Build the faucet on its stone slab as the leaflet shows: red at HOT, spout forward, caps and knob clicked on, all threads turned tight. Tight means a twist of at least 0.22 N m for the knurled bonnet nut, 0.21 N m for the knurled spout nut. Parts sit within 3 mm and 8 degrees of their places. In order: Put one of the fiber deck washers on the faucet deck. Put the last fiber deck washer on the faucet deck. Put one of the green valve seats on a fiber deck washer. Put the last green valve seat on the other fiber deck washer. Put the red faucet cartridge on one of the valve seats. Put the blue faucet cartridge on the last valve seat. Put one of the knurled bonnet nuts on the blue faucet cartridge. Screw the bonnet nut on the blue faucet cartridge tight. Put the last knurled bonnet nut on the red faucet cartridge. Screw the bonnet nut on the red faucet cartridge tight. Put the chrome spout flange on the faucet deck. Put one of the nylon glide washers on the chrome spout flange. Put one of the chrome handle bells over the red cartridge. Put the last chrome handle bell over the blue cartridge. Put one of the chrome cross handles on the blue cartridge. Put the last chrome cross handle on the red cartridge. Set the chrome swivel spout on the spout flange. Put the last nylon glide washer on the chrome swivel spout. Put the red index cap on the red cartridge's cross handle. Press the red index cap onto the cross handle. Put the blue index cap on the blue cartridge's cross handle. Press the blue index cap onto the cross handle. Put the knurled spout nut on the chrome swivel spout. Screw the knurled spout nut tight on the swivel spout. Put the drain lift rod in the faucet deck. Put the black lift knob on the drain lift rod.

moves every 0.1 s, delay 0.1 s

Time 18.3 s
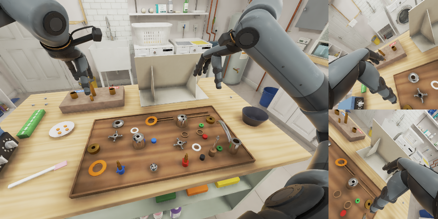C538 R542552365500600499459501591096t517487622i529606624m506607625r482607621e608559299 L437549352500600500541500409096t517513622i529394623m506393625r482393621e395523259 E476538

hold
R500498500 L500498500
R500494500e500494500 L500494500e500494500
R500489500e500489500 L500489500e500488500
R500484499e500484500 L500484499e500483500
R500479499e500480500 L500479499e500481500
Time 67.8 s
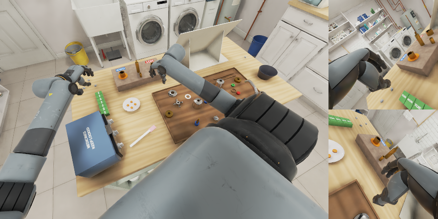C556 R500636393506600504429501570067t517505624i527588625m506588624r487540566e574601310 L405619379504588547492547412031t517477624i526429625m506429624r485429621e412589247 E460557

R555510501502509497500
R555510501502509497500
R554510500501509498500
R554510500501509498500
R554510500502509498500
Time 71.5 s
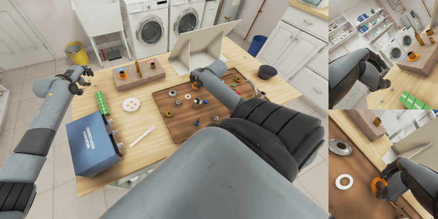C556 R547643395514599510451498587036t517520623i526571624m506574625r487541563e590598291 L405619379504588547492547412031t517477624i526429625m506429624r485429621e412589247 E460557

R456486525498498503500t501509498i500497499
R455488526497498503500t501510498m500494498r500500499
R455488525497498503500t501511498i500496499m500493498
R454488525498498503500t501512498
R454487525498498503500t501513498i500495500m500492498r500500499
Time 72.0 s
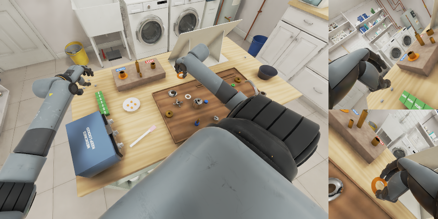C556 R523636408509599505448500586036t517520623i526571624m506574625r487541562e576598312 L405619379504588547492547412031t517477624i526429625m506429624r485429621e412589247 E460557

R454487525498498503500t501514497i500494499
R455488525498498503500t501515497m500491497
R455488525498498503500t502516496i500493498r500500499
R454489525498498503500t502517496m500490497
R454491525498498503500t502518496r500501499
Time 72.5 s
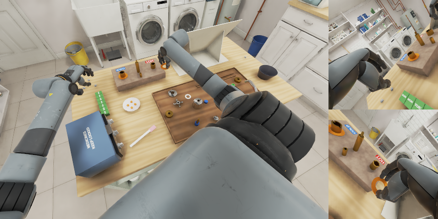C556 R500630421504600501445502584036t516520623i526571624m506574625r487541561e559595326 L405619379504588547492547412031t517477624i526429625m506429624r485429621e412589247 E460557

R459495523499498503500t502520495i499492498m500489496
R472507514
R489518505500499501500t503522495i499491498m500488496r500500499
R498516501500500501500
Rt503524494i499490498m500487496
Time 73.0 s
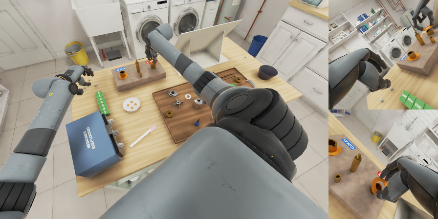C556 R483632430501600498443502582036t516520623i526571624m506574625r487542559e541589335 L405619379504588547492547412031t517477624i526429625m506429624r485429621e412589247 E460557

hold
Rt504526493i499489498m500486496r500501499
hold
Rt504528492i499488497m500485495
R501501499
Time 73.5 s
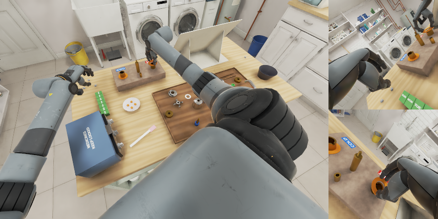C556 R483633431500600498443502582035t515521623i526570625m506574625r487543558e541589334 L405619379504588547492547412031t517477624i526429625m506429624r485429621e412589247 E460557

R501503499501500501500t504530491i499487496m500484494r500500499
R500504499
R500504499500500501500
R499503500
Rt504526491i500500501r500500499
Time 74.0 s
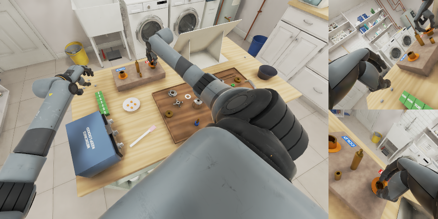C556 R483634430499600499443501582027t515523623i525558621m506576625r486543557e541590334 L405619379504588547492547412031t517477624i526429625m506429624r485429621e412589247 E460557

Rt504524492i500502501m500483494
Rt504523493i500503501m500484495
Rt503520494m500485495
R499501501t503518496i500503501m500486496
R499502501t503517496i500503501m500487496
R499503501t502514497i500504501m500489497r500500501
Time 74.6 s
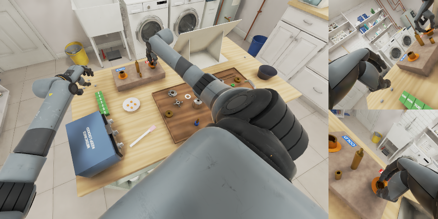C556 R483635430499600499443501582029t516523623i525562622m506576625r486543556e541590334 L405619379504588547492547412031t517477624i526429625m506429624r485429621e412589247 E460557

Rt502504499i501510502m500496498r500499504
R499500500t501492500i502517502m500504499r500498508
R499500500t501488500i502517501m500508499r500500507
Rt501487500m500509500r500500506
Rt500493500m500505500r500499504
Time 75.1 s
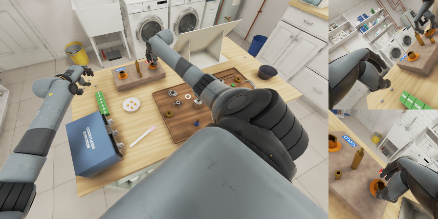C556 R483636430499600499443500582049t517515623i527580625m506581624r487541564e541590333 L405619379504588547492547412031t517477624i526429625m506429624r485429621e412589247 E460557

Rm500501500
Rr500499501
hold
hold
R500495500
R500486499
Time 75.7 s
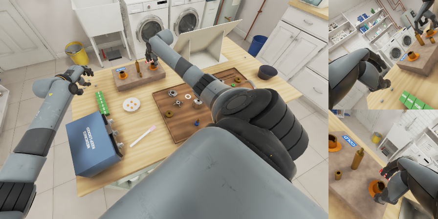C556 R483635430499600499443500582057t517510623i527583624m506583624r487540567e541590333 L405619379504588547492547412031t517477624i526429625m506429624r485429621e412589247 E460557

R500481499
R500481500
R501486500
R500493500
hold
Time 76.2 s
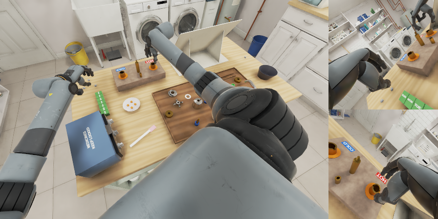C556 R483627430499600499443500582057t517510623i527583624m506583624r487540567e543589335 L405619379504588547492547412031t517477624i526429625m506429624r485429621e412589247 E460557

R500500500
hold
Ri500502500m500499500
Rt500495501i501507501m500490497
Rt500487501i501512502m500474483
Rt500481500i502518500m500463461
Rt500482498i501515498m500473457
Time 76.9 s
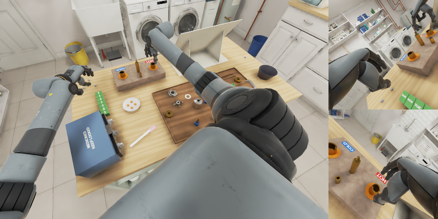C556 R483627430499600499443500582060t517505624i527590626m506571620r487540567e543588335 L405619379504588547492547412031t517477624i526429625m506429624r485429621e412589247 E460557

Rm500487470
Rm500497487
Rm500499495
hold
R508500496t500505501i499496500
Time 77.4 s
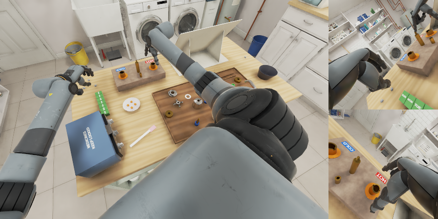C556 R483627430499600499443500582069t517487622i529602625m506544575r487540567e543588335 L405619379504588547492547412031t517477624i526429625m506429624r485429621e412589247 E460557

R521502490501499499500t500510502i499490500
R535503484502498499500t500515501i499490500
R544504480t500514496i499493499
R547504479501498499500t500512492i499493493
R548504478502498499500t500512486i499490487
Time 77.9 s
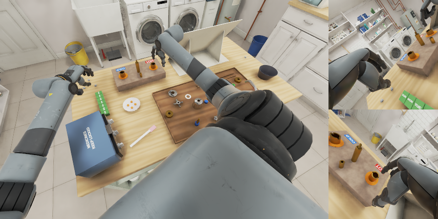C556 R499629423500600501442499581046t517504622i528590625m506544575r487540567e560594326 L405619379504588547492547412031t517477624i526429625m506429624r485429621e412589247 E460557

R548505478502498499500t500511488i499489485
R547505478501498499500t500511492i499490490
R547505479501498498500t500509496i499490495
R549505480501498498500t501504498i500496497r500500499
R549505481501498499500t500501499i500498499
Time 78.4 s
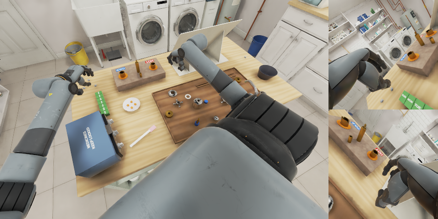C556 R525631411502600505439497579021t517520608i526572609m506544575r487540567e581596310 L405619379504588547492547412031t517477624i526429625m506429624r485429621e412589247 E460557

R550505483501499499500i500498500
R550505485501499499500t500507499i499490498m500500498r500500498
R550505488501498499500t500500501i500499501m500500501r500500501
R551504490502498498500t500502500i500498500m500500501r500500501
R551504493502498498500t500499501i500504502
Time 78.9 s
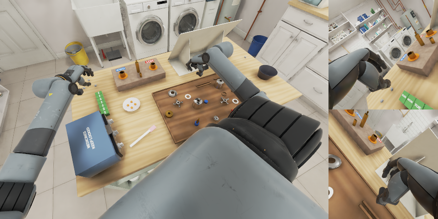C556 R552634403504600508436496577016t517523607i526567608m506544574r487540566e593593296 L405619379504588547492547412031t517477624i526429625m506429624r485429621e412589247 E460557

R552505494
R552505496501499499500
R552505498502498498500
R551504498502498498500
R552504498
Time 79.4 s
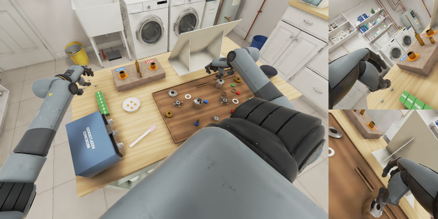C556 R578636401506599512434495575017t517523608i526570609m506544575r487540567e598589291 L405619379504588547492547412031t517477624i526429625m506429624r485429621e412589247 E460557

R552505497501499498500
R551508498502498498500
R549513498502498498500
R537520499
R520527499
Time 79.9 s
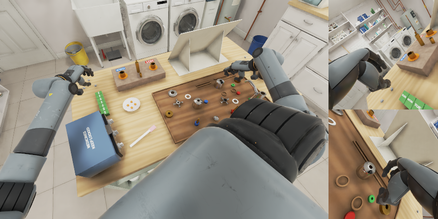C556 R606640399508599515431494572017t517523608i526570609m506544575r487540567e600587292 L405619379504588547492547412031t517477624i526429625m506429624r485429621e412589247 E460557

R507523500
R501511500
hold
hold
hold
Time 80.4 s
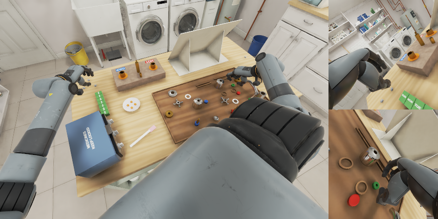C556 R611649399508599515431495572017t517523608i526570609m506544575r487540567e597588295 L405619379504588547492547412031t517477624i526429625m506429624r485429621e412589247 E460557

R501511497
R501520495
R500515496
R500504499501500500500
hold
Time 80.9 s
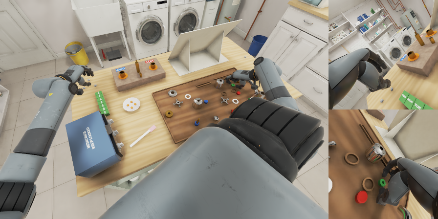C556 R611654397508599515431495572017t517523608i526570609m506544575r487540567e596590294 L405619379504588547492547412031t517477624i526429625m506429624r485429621e412589247 E460557

hold
Rt500503500i500497500
Rt500505500i499494500
hold
Ri499494500
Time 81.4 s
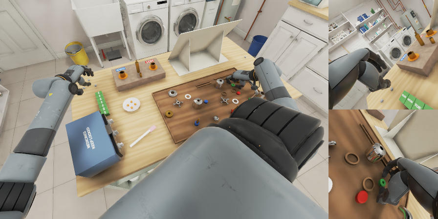C556 R612654398508598516431494572014t517525608i526567609m506544575r487540567e596590294 L405619379504588547492547412031t517477624i526429625m506429624r485429621e412589247 E460557

hold
Rt500501500
Rt500498499i500498499
Rt501502498i500495497m500500498r500500498
Rt501506497i499492496m500500497r500500497
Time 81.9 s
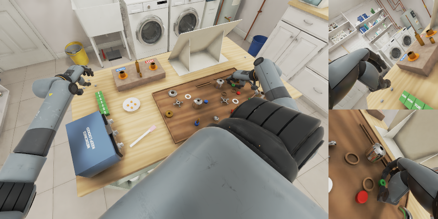C556 R612654398508598516431494572009t517527608i525562609m506544575r487540567e596590294 L405619379504588547492547412031t517477624i526429625m506429624r485429621e412589247 E460557

Rt501508497i499492496
Rt501509498i499492497m500500497r500500497
Rt501509497i499491496m500500497r500500497
Rm500500497
R500501500m500500497r500500497
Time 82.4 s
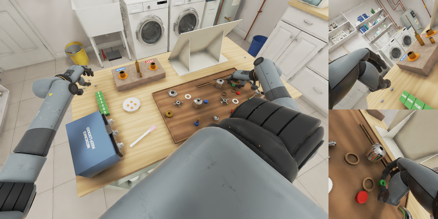C556 R612654398508598516431494572007t517529607i525560609m506544571r487540562e596590294 L405619379504588547492547412031t517477624i526429625m506429624r485429621e412589247 E460557

Rt502507497m500500497
R500499500i499492496m500500497r500500497
R500491500t502506498i499493497m500500497
R499480500t502505498m500500497r500501498
R494467500i500494497
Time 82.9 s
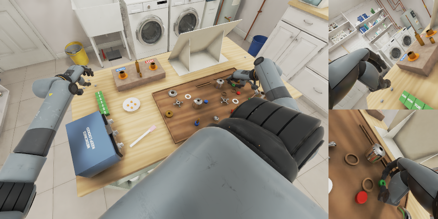C556 R611651398508598516431494572007t517529608i525560609m506544566r487540558e597589293 L405619379504588547492547412031t517477624i526429625m506429624r485429621e412589247 E460557

R485459500t502504498m500501498r500501499e512487490
R470467501t501503498i500496497r500501499
R456480502i500496498r500502499
R447491503m500500501r500501500
R445495504t501504498
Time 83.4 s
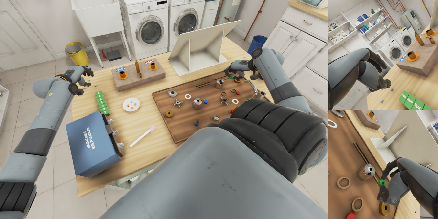C556 R599637399508598516431494572007t517529608i525560609m506545563r487542557e601586289 L405619379504588547492547412031t517477624i526429625m506429624r485429621e412589247 E460557

R446497503i500495497
R446497503
R446496503m500500499
R446496504r500500499
R445497506500499501500t501505498i499494498
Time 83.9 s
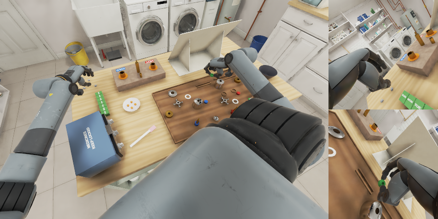C556 R567634401508598516431494572007t517529608i525560609m506545564r486543557e597591291 L405619379504588547492547412031t517477624i526429625m506429624r485429621e412589247 E460557

R446497509
R447496511
R448496513
R448496515t501503498i500495497
R449496518i500496498r500500501
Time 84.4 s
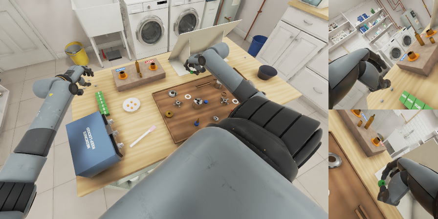C556 R537633407508598516431494572007t517529608i525560609m506545564r486542556e586595304 L405619379504588547492547412031t517477624i526429625m506429624r485429621e412589247 E460557

R450497520t501502499i500497498m500500501
R451497522501500501500m500500502r500500502
R452496522m500500503r500499502
R451496523
R451497523t501503498i500496498
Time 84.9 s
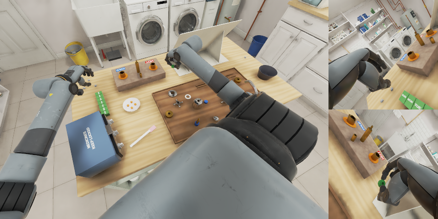C556 R513631417507598516431494572007t517529608i525560609m506545565r487542558e572596318 L405619379504588547492547412031t517477624i526429625m506429624r485429621e412589247 E460557

R451497523t501504498m500500499r500501499
R452499522m500500498
R456502520i500495498
R471512513m500500498r500500499
R488521505
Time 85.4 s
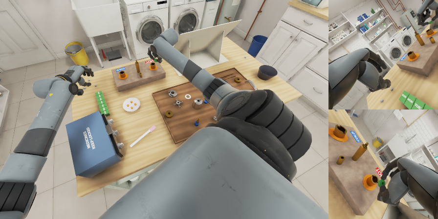C556 R487631430508598516431494572007t517529608i525560609m506545565r486543558e549592331 L405619379504588547492547412031t517477624i526429625m506429624r485429621e412589247 E460557

R498517500
Rt501503498
hold
Ri500496498
R500500500501501499500m500500501
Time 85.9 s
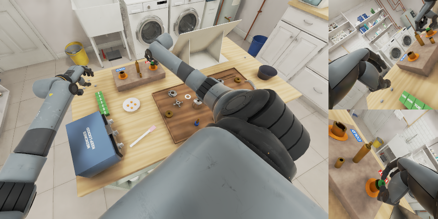C556 R484636431507598517431493572007t517529608i525560609m506545564r486542557e544592331 L405619379504588547492547412031t517477624i526429625m506429624r485429621e412589247 E460557

R500501500502501496500
R500501500503500493500
R500501500504499493500
R499502500503500495500
R499504500
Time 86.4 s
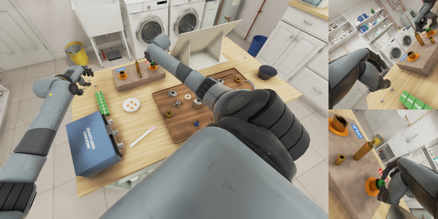C556 R484637431516596521430496571007t517529608i525560609m506545564r486542557e544593331 L405619379504588547492547412031t517477624i526429625m506429624r485429621e412589247 E460557

R500504500
hold
hold
Rt501504498i500495498m500500499
hold
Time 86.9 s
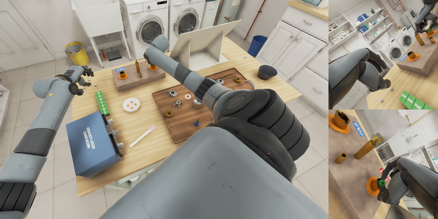C556 R484638432517596522430496572007t517529608i525560609m506545564r486542557e543593331 L405619379504588547492547412031t517477624i526429625m506429624r485429621e412589247 E460557

hold
hold
Rt501503499i500496498
Rt500501500i500499500
Rt500499500i500501500
Rt500498500i500502500
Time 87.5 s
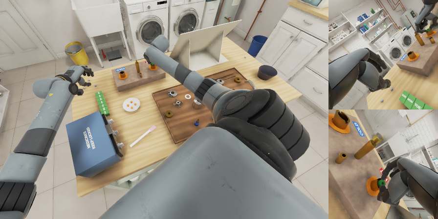C556 R484638432517596522430496572007t517529608i525560609m506545564r486542557e543593331 L405619379504588547492547412031t517477624i526429625m506429624r485429621e412589247 E460557

Rt500498500i500503500
Rt500496500i500506500m500500502r500499501
Ri501506500m500499505r500499505
Rt500499500i500506500m500498507
Ri500502500m500499507r500499506
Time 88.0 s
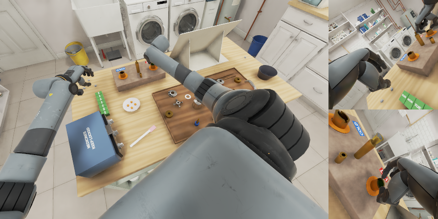C556 R484638432517596522430496572015t517524608i526567609m506544567r487541560e543593331 L405619379504588547492547412031t517477624i526429625m506429624r485429621e412589247 E460557

Rm500500506r500499505
R501498500m500501504r500499504
R504486498
R511475495500499500500t500498500i500502500r500500501
R527479488m500500501r500500501
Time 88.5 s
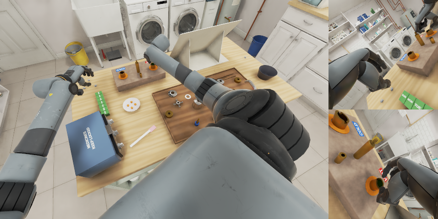C556 R485636431517596522430496572014t517525608i526568609m506544574r487540566e545593331 L405619379504588547492547412031t517477624i526429625m506429624r485429621e412589247 E460557

R543490481
R550495478499499501500
R552496479
R551497479498499501500
R549498478
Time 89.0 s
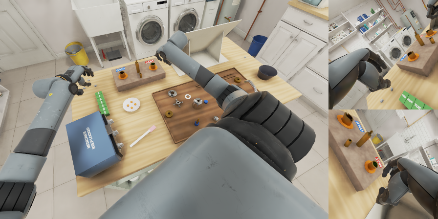C556 R508629421515596522429495570017t517523608i526570609m506544575r487540567e570594320 L405619379504588547492547412031t517477624i526429625m506429624r485429621e412589247 E460557

R549498478
R550497479499499501500e534497471
R551497479
R551498479498499501500
R551498479
